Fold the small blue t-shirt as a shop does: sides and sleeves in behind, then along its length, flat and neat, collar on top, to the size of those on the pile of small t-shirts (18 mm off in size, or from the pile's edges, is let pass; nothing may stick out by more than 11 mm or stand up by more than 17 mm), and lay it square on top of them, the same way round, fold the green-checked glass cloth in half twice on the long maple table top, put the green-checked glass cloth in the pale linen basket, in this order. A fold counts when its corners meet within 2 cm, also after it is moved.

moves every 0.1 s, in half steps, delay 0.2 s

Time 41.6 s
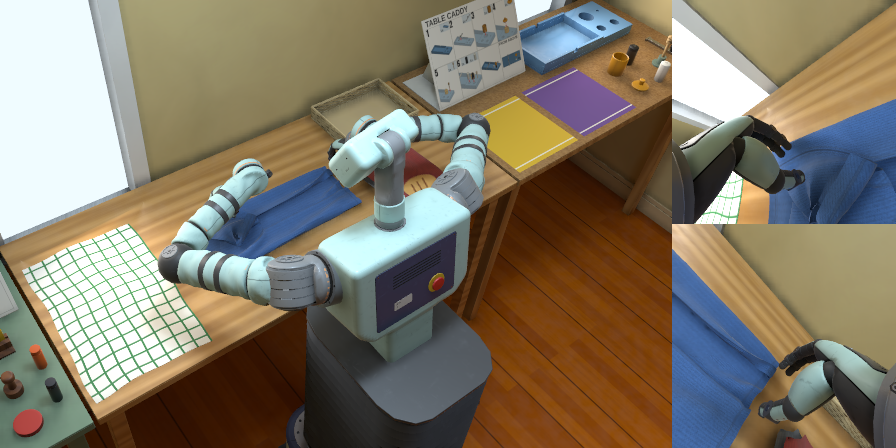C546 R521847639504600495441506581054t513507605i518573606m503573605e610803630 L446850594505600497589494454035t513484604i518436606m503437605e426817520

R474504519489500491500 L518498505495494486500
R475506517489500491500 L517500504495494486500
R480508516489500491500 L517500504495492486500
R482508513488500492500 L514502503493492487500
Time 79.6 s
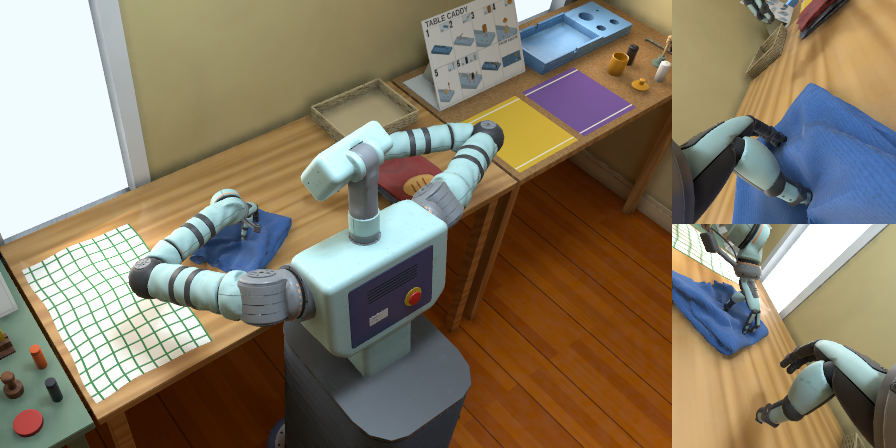C546 R511839612483598506407482532059t512503605i518575606m503576605e613794612 L461865593500600502470502405068t511500605i517421607m504419605e412817509

L504500499500480500500i500496498
L506500500500476500500
L507500502500474500500
L507500502500472500500
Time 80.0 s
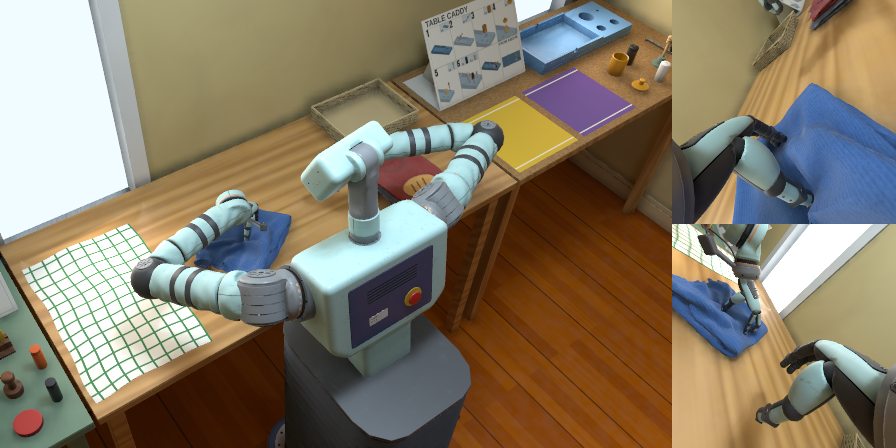C546 R511839612483598506407482532059t512503605i518575606m503576605e613794612 L461865593500600502482502402070t511502605i517421607m504419605e413818510

L507500502500472500500t502499500
L506500500500472500500
L506500500500472500500
L506500500500472500500
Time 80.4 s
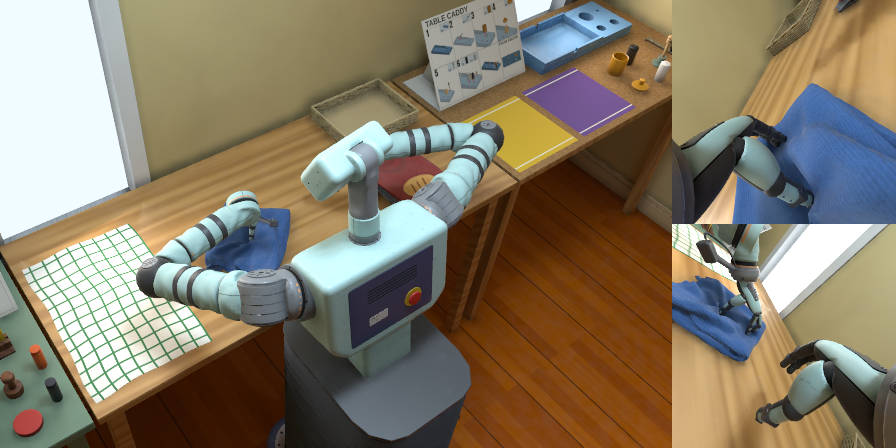C546 R511839612483598506407482532059t512503605i518575606m503576605e613794612 L463865594500600502502502400070t511502605i517421607m504419605e415820512

L506500500500472500500
L506500500500472500500t502500500
L507500502500472500500
L504500502500472500500
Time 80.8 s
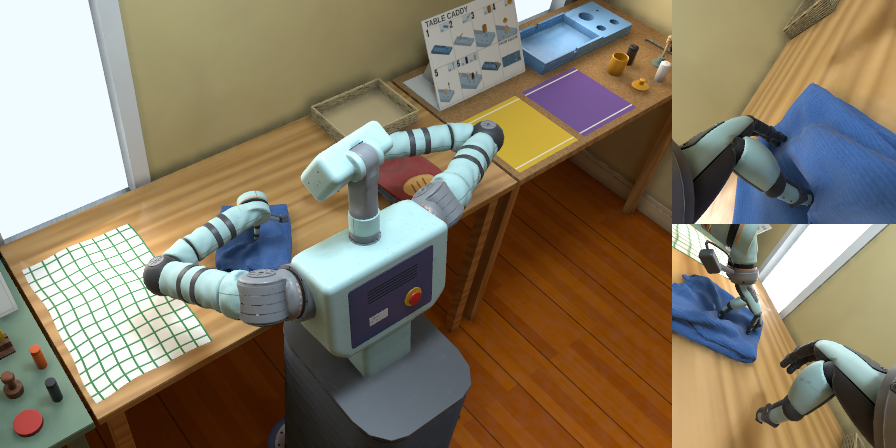C546 R511839612483598506407482532059t512503605i518575606m503576605e613794612 L464865595499600502522502403070t511502604i517421607m504418605e418823515

L506500500500474500500
L506500500500474500500
L506500500500472500500
L506500500500472500500
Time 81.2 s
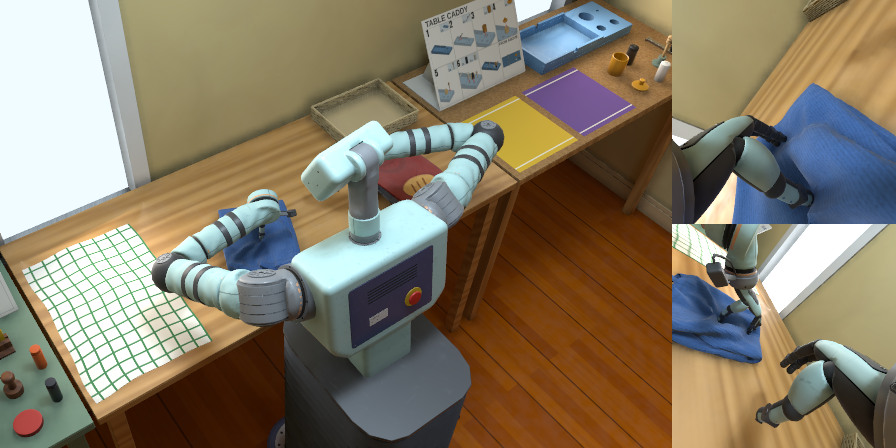C546 R511839613483598506407482532059t512503605i518575606m503576605e613794612 L465865595499600502541502409070t511502604i517421607m504418605e421825519

L504500499500472500500
L504500499500472500500
L504500499500474500500
L503500500500478500500e516500518
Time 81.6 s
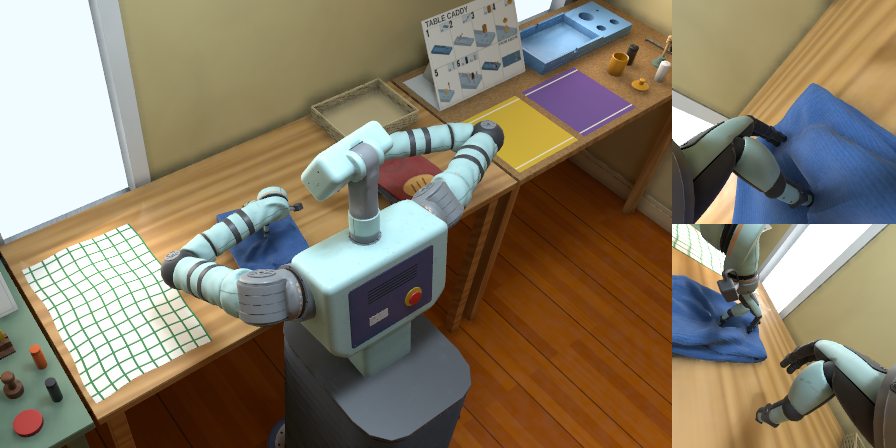C546 R511839613483598506407482532059t512503605i518575606m503576605e613794612 L466865596499600501559502419070t511502604i517421607m504418605e426827523

L503500500500482500500
L503500497500486500500
L501500499500490500500
L500500497500492500500
